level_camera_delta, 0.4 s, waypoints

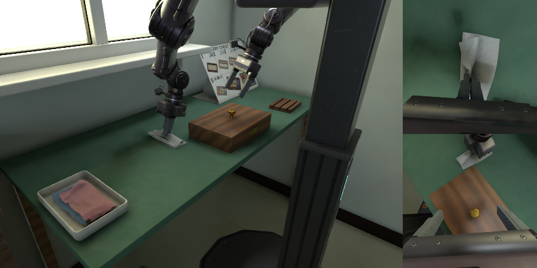R 124 298 963, -44 88 -15, -32 0 95, 110. L -135 452 907, -23 95 -23, 66 33 67, 2. Base. Camera 482, 0 45 89, 100 0 0

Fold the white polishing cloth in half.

R500500500 L501503501499500501498 B500500500
